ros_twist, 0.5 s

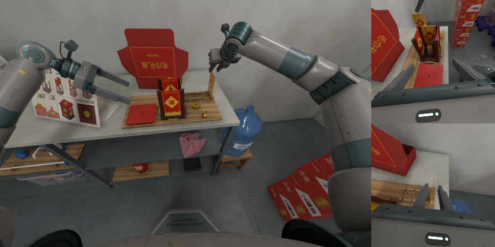R 803 -183 1043, 69 6 -72, 8 -100 0, 32. L 607 237 1041, 22 -73 -64, -96 -29 0, 128. Base. Camera 135 -2 1350, 67 -2 -74, -3 -100 0

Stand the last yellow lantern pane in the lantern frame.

right_twist: {linear: {x: 0.004, y: 0.002, z: -0.015}, angular: {x: 0.00, y: 0.00, z: 0.00}}
right_gripper: {position: 0.032}
left_twist: {linear: {x: 0.000, y: 0.000, z: 0.000}, angular: {x: 0.00, y: 0.00, z: 0.00}}
left_gripper: {position: 0.128}
cmd_vel: {linear: {x: 0.000, y: 0.000}, angular: {z: 0.000}}
